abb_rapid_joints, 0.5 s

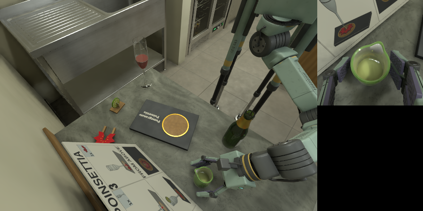R joints -53 71 64 93 90 78 25, 844 -20 889, 35 -58 -74, -85 -53 1, 73. Torso joints 608. Base. Camera 1008 -44 1434, -49 -35 -80, -53 85 -4
MoveAbsJ [-53.5,71.4,63.8,92.6,90.0,77.6,25.2], vmax, fine, tool0;
g_MoveTo 73.5;
Set_torso [607.6];
Set_base [0.0,0.0,0.0];

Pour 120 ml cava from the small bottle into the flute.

MoveAbsJ [-54.2,73.0,62.5,93.0,88.3,79.1,24.7], vmax, fine, tool0;
Set_base [-0.1,-0.2,0.0];
